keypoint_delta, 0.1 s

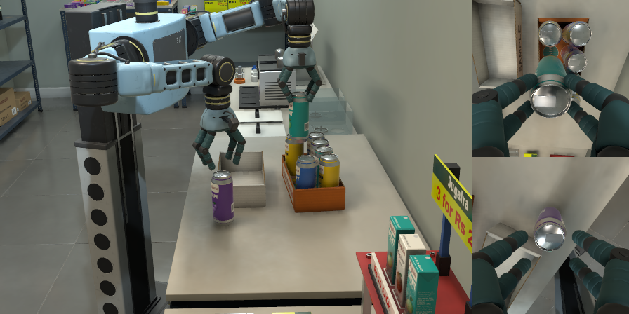R -54 527 1340, 0 100 0, -88 0 -48, 48, tips 19 -32 131, 19 32 131, -19 31 131, -19 -32 131. L 155 429 1540, 0 100 0, 100 0 7, 28, tips 19 22 130, 19 -22 130, -19 -26 131, -19 26 131. Base. Camera 699, -1 36 93, 100 3 0

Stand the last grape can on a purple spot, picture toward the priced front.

R502533500503501502495501498t500499500i500501500m500501500r500499500 L500554501486501498515501500t500488496i501520493m501525490r501475491
